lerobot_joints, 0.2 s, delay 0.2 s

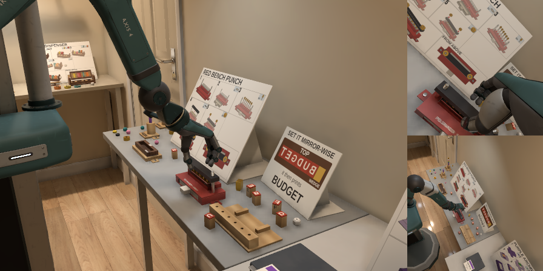R joints -89 41 119 -18 -1, 59 529 78, 1 3 -100, 2 100 3, 38, tips 15 20 124, 21 73 125, 4 73 125. Torso joints 666. Base. Camera 894 101 474, -84 44 -32, 48 88 -3
{"j1.pos": -88.5, "j2.pos": 40.7, "j3.pos": 118.9, "j4.pos": -18.4, "j5.pos": -0.6, "grip.pos": 40, "thumb_x.pos": 14.5, "thumb_y.pos": 20.0, "thumb_z.pos": 124.4, "index_x.pos": 21.2, "index_y.pos": 73.3, "index_z.pos": 125.3, "middle_x.pos": 3.8, "middle_y.pos": 73.1, "middle_z.pos": 125.0, "t1.pos": 665.8, "forward.pos": 0.0, "left.pos": 0.0, "turn_left.pos": 0.0}

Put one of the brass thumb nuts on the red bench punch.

{"j1.pos": -88.5, "j2.pos": 36.7, "j3.pos": 126.7, "j4.pos": -32.3, "j5.pos": -0.5, "grip.pos": 40, "thumb_x.pos": 14.6, "thumb_y.pos": 20.1, "thumb_z.pos": 124.4, "index_x.pos": 20.9, "index_y.pos": 74.2, "index_z.pos": 125.3, "middle_x.pos": 3.8, "middle_y.pos": 73.2, "middle_z.pos": 125.0, "t1.pos": 665.8, "forward.pos": -0.1, "left.pos": 0.0, "turn_left.pos": 0.0}
